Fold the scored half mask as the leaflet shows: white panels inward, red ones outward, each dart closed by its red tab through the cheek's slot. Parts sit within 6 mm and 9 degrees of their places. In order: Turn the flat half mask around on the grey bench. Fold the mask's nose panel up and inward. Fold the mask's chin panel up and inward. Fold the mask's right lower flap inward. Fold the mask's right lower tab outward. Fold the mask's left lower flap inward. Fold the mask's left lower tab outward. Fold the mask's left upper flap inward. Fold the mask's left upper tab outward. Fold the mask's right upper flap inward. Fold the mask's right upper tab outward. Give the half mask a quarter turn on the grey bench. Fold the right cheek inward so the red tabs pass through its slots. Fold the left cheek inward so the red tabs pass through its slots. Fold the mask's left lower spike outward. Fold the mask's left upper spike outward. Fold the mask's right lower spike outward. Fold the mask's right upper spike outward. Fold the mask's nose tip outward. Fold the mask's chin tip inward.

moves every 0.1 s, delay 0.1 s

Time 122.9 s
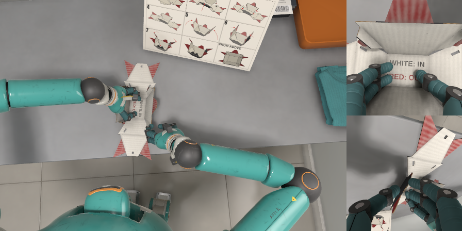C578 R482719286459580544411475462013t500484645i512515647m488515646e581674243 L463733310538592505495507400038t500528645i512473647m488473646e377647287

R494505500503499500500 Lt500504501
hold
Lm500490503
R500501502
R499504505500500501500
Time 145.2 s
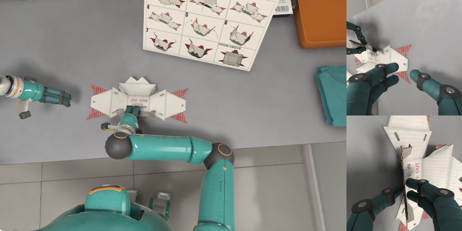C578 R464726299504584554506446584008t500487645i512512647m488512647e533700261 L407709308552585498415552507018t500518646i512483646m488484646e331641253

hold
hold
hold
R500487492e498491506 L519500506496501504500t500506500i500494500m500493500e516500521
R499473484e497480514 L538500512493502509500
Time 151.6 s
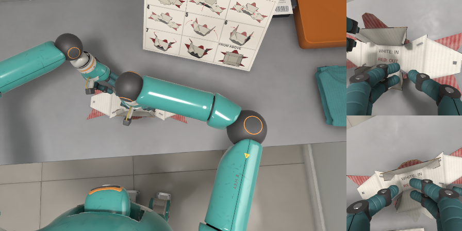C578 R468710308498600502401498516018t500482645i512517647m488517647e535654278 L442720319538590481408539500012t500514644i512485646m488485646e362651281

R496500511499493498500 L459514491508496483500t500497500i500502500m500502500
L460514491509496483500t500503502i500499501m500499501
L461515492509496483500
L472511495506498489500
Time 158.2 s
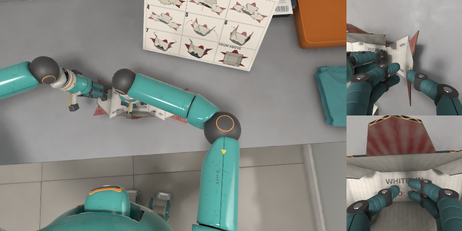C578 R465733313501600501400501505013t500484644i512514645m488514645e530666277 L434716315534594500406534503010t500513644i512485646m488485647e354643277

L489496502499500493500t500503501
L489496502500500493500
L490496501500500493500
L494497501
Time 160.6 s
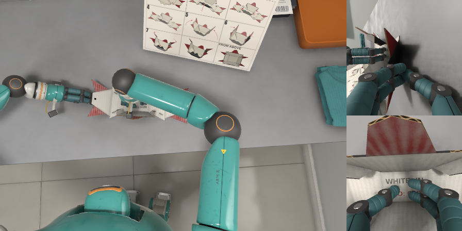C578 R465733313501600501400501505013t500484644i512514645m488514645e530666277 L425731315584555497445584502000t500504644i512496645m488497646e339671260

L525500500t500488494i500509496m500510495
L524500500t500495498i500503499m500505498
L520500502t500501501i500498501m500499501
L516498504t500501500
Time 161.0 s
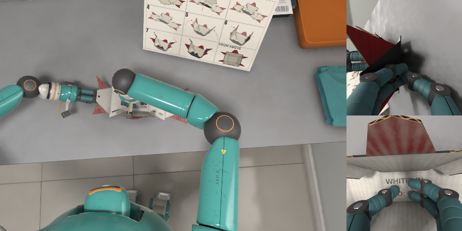C578 R465733313501600501400501505013t500484644i512514645m488514645e530666277 L435731315584555497445584502000t500503644i512497645m488498646e342671263

L512497507
L511495508m500501499
L509493506
L507493502
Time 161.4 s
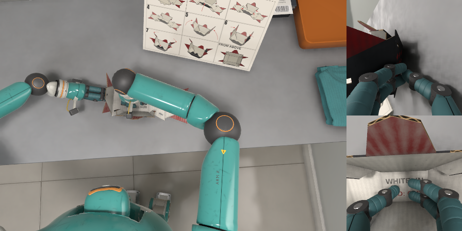C578 R465733313501600501400501505013t500484644i512514645m488514645e530666277 L441729317584555497445584502000t500505644i512496646m488496646e346671267

L505494501i500501500
L504495501
L504496501
L504498501
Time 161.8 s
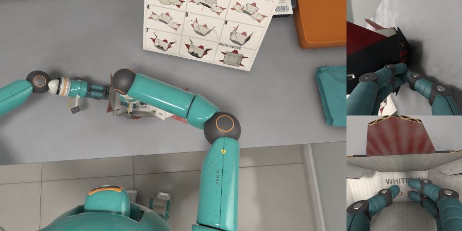C578 R465733313501600501400501505013t500484644i512514645m488514645e530666277 L443726317584555497445584502000t500505644i512496646m488496646e347670268

L504498501m500501500
L505498500e502496503
hold
L502500501
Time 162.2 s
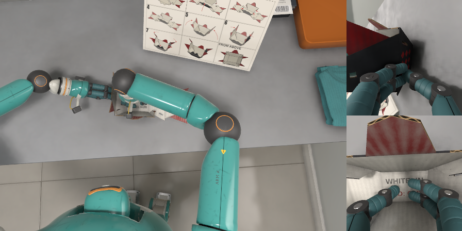C578 R465733313501600501400501505013t500484644i512514645m488514645e530666277 L444725317584555497445584502000t500505645i512498645m488498646e347669268

L496499501
L490498501
L486497501500500502500t500502500i500497500m500497500
L484495501500500504500t500508501i500492501m500492501
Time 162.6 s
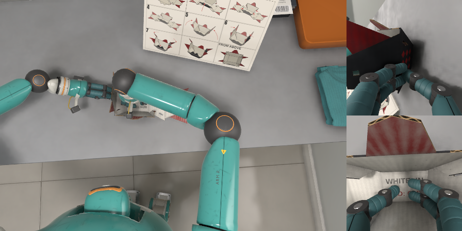C578 R465733313501600501400501505013t500484644i512514645m488514645e530666277 L442724317584555497445584502000t500505645i512496646m488497646e346668267

L484493501500500505500t500511501i500489501m500488501
L484493501500500506500
L484492502500500506500t500505500m500494500
L486493502500500505500t500501500m500498500e495484499
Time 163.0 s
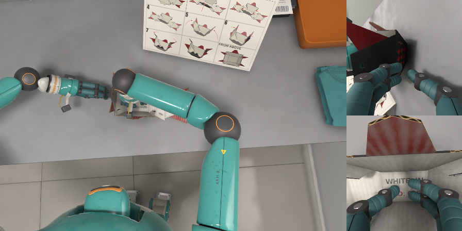C578 R465733313501600501400501505013t500484644i512514645m488514645e530666277 L434721318579562498439579502012t500515646i512486647m488486647e342661265

L491496501
hold
Rm500500501 L500500502
hold
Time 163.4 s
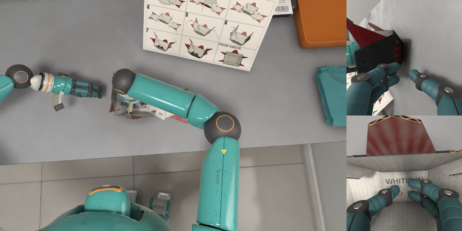C578 R465733313501600501400501505013t500484644i512514645m488514645e530666277 L431719318577564498436577502014t500516645i512485647m488485647e341658265

R502510499
R502504499
R502496499
R502478499
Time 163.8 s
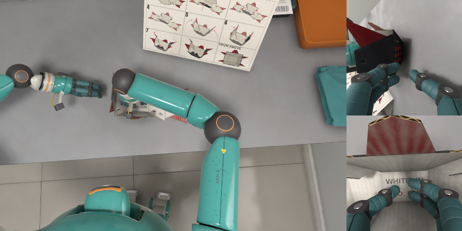C578 R465733313501600500400501505013t500484644i512514645m488514646e530666277 L431720318577564498436577502014t500516645i512485647m488485647e341659265

R500459500t500497501i500502501m500503501 L500496499500500503500t500502500i500498500m500498500
R499452500 L501478494502500513500
R499453499500500500500t500498501 L503460489504499523500t500502500
R501453499500500501500m500501500 L511454488505498528500
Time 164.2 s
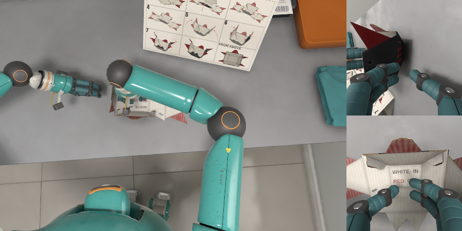C578 R465716313502600501400502505017t500482645i512516646m488517647e532659279 L431713317568573500427568504017t500517645i512484647m488483647e341653266

R506459499500500503500m500499500e509477499 L521460487505498530500e532446520
R522485499500500510500t500504499i500497499m500497499 L532473489504498528500e547457528
R539512498500500518500t500502500i500499500m500498500 L541485492504498524500e558469531
R547528497499500521500t500503499i500497499m500498499 L547495493503498520500e565481530
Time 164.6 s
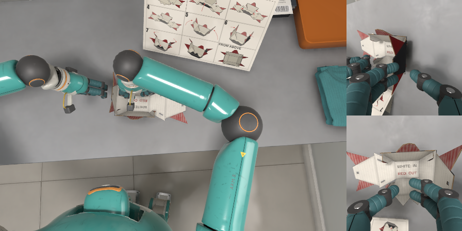C578 R471704312491600502401491505015t500484645i512515646m488516646e539651277 L441698312533594508406532505018t500518645i512483647m488483647e353629273

R546527498500500521500t500499500i500500501m500500501 L548496493503499517500e568483524
R543528497500500520500t500499500 L546501492503499516500
R541528496501500520500i500501500 L542502493503499515500
R539525498501500519500 L526500496502499509500
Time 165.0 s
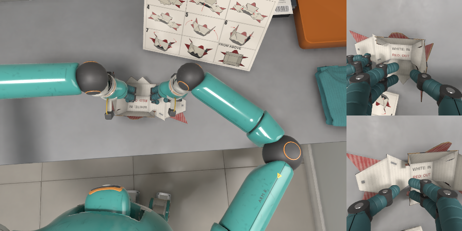C578 R490716311461592502408461505014t500484645i512515647m488515647e566664262 L461697309507599513400506504018t500518645i512483647m488483647e383622284

R539526498500500518500
R537526498500500518500m500500499 L499501500
R535524498501500517500
R522515499501500511500
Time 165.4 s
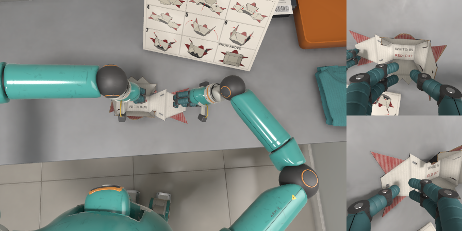C578 R507726311437578503422437504014t500484645i512515646m488515647e579674245 L465696308502599514400501503018t500518645i512483647m488483647e393621285

R508506499
hold
R499501500
hold
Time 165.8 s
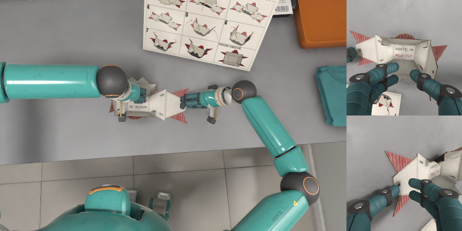C578 R511728311432573504427432504014t500484645i512515646m488515646e581678240 L465697308502599514400501503018t500518645i512483647m488483647e393621285

hold
hold
R500501499 L501500500
hold
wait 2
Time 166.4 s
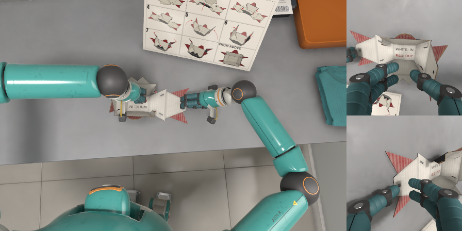C578 R511729310432574504427432504014t500484645i512515646m488515646e581678240 L465696308502599514400501503018t500518645i512483647m488483647e393621285

R502499503 L499514501
R504497505 L499528502
L500537504500500500500e505518505
L501539506e507519505
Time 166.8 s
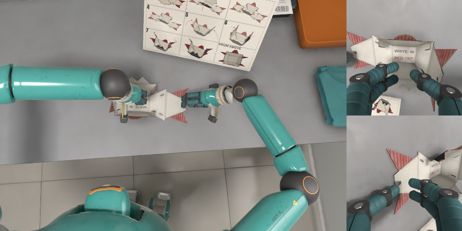C578 R512728312432574504427432504014t500484645i512515646m488515646e581677241 L465704309502599514400501503018t500518645i512483647m488483647e394624287

R500500500 L501540505e507522505
L500542505e506525505
L501540506e507524504
L501539505e507524503
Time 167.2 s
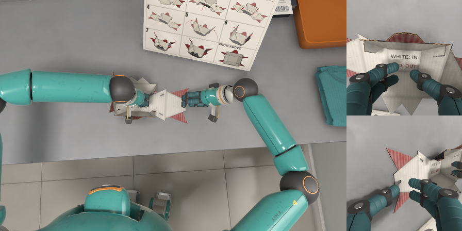C578 R512728312432574504426432504014t500484645i512515646m488515646e581677241 L466724312502599514400501503018t500518645i512483647m488483647e398637289

L500528504
L501516502
L500513501
L500512500
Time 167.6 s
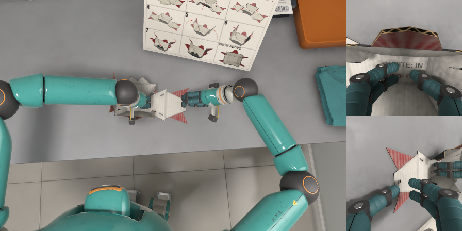C578 R512728312432574504426432504014t500484645i512515646m488515646e581677241 L466733313502599514400501504017t500518645i512484646m488483647e400642290

R500501500499500500500 L498511500
L498511500i500498501
hold
Li500497502
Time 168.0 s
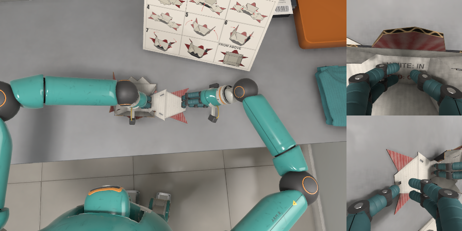C578 R512728311432574503427432504014t500484645i512515646m488515646e580677241 L466733313502599514400501504017t500518645i512484645m488483647e400643290

Lt500500501
Lt500499500i500498501m500502499
R500499503 Lt500496499i500501500m500505498
R501498503 Li500502500
Lt500494498i500503500m500504498
Lt500493498i500504500m500503499
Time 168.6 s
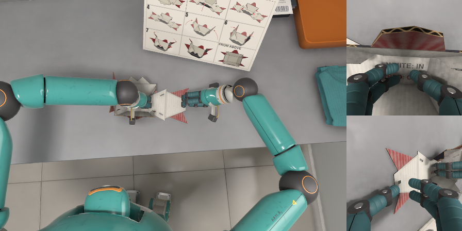C578 R512728312432574503426432504014t500484645i512515646m488515646e580677241 L466733313502599514400501503015t500517644i512484645m488487645e400643290

Li500504500m500503499
Lm500502500
R499501501 Lt500500501m500500501
R497505501501500499500 L496510500t500501501i500500502m500498501
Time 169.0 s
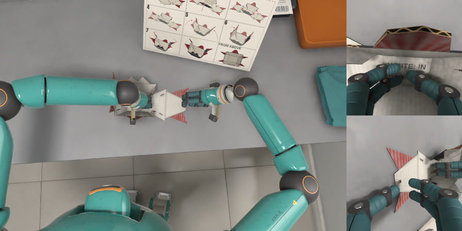C578 R512727312432574503427432504014t500484645i512515646m488515646e581677241 L467734313503599514400502504007t500512642i512486643m488490644e400643290

R496509501 L496511500t500503502m500497501
R497511501 Li500499503m500497501
R498510501 Lt500504502i500498503m500497501
R497505502 Lt500505502m500497501
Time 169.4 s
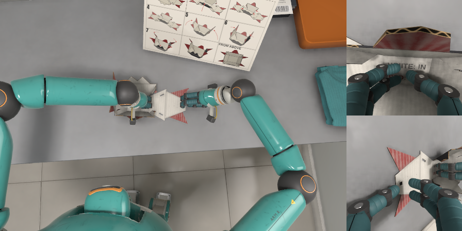C578 R511731312433574504426433504014t500484645i512515646m488515646e580679241 L467734313503599514400502504008t500511643i512486643m488487646e400643290

R495501502 L496511500
R494501501 Lt500505502i500497503
R495501501t500499501
hold
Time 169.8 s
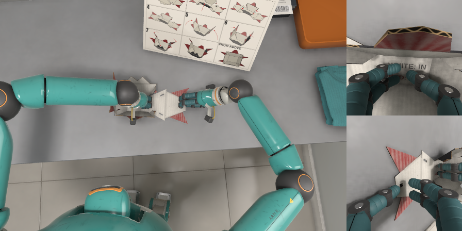C578 R509732312433574504426433504013t500485645i512515646m488515646e579680242 L467734313503599514400502504009t500512643i512487643m488485646e400643290

R497499501500500499500
R497495501500500498500t500499501
R497491501500500496500
R496488502500500494500
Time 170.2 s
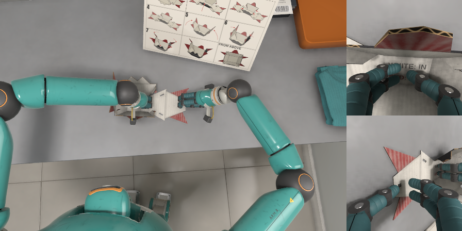C578 R509730312435576504424435504016t500482646i512515646m488515646e579678243 L467734313503599514400502504009t500512643i512487643m488485646e400643290

R495487502499500493500e500484509
R493487501499500492500
R492486502500500492500t500503499
R490487502500500492500t500504499
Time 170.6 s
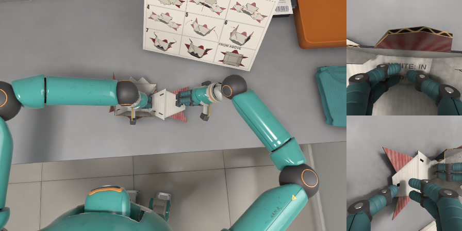C578 R507726312443582504418443504017t500481647i512515646m488515646e579673246 L467734313503599514400502504009t500512643i512487643m488485646e400643290

R489488502499500492500
R487489502499500493500t500506498
R485490502499500493500
R485491502499500492500t500506498
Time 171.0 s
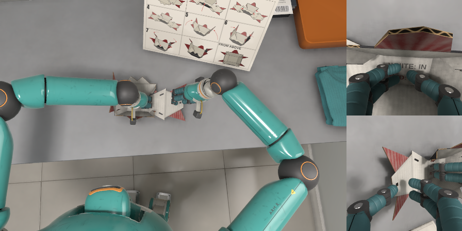C578 R504720312453588503412453505017t500481646i512515646m488515646e576668251 L467734313503599514400502504009t500512643i512487643m488485646e400643290

R485492502500500492500
R485493502500500492500t500503499
R487495502500500493500
hold
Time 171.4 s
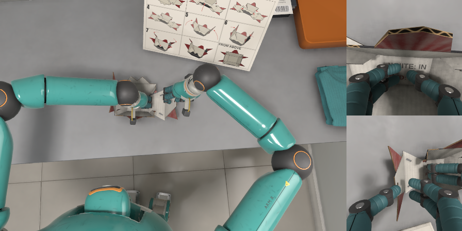C578 R498716312465593503407465505012t500486645i512515646m488515646e571664257 L467734313503599514400502504009t500512643i512487643m488485646e400643290

R500500502500500500500t500499500
R506498501500500504500t500497501
R509496501500500506500
R511496500500500507500
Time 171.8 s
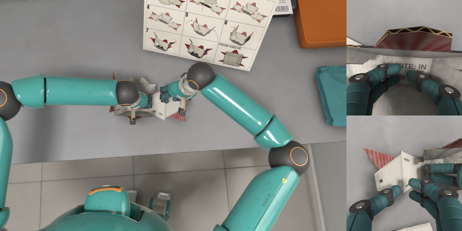C578 R497715313465594503406465505012t500486645i512515646m488515646e570664258 L467734313503599514400502504009t500512643i512487643m488485646e400643290

R511497500500500507500
R511497500500500507500
R509497501500500506500
hold
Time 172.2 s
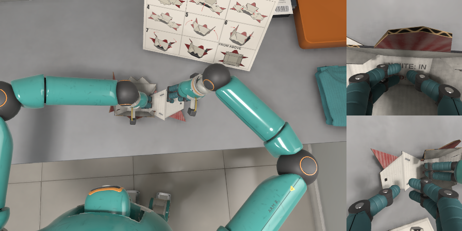C578 R501713312456590503410456505014t500484645i512515646m488515646e575664253 L467734313503599514400502504009t500512643i512487643m488485646e400643290

R500500501500500501500
hold
hold
hold
